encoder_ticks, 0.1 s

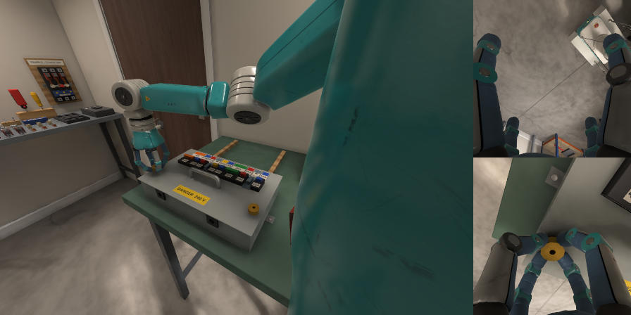R joints 47 32 -32 64 -131 93 39, 553 -313 92, 1 0 -100, -95 30 -1, 18, tips 0 -15 123, 16 0 123, 0 17 122, -16 0 123. L joints 96 53 -64 83 -76 107 -37, 494 218 448, 0 0 -100, 0 -100 0, 126, tips 0 73 123, 73 0 123, 0 -73 123, -73 0 123. Torso joints 597. Base. Head -60 30. Camera 122 -78 366, 43 -75 -50, -87 -50 0
2579,2416,1685,2771,557,3106,2497,18,0,-15,123,16,0,123,0,17,122,-16,0,123,3142,2656,1320,2992,1178,3261,1628,126,0,73,123,73,0,123,0,-73,123,-73,0,123,597,0,0,2048,1366,2389

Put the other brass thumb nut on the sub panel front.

2560,2385,1750,2775,493,3138,2808,4,0,-2,116,-3,-1,113,-2,-3,112,3,-1,112,3142,2657,1320,2995,1178,3260,1630,126,0,73,123,73,0,123,0,-73,123,-73,0,123,597,0,0,2048,1366,2389
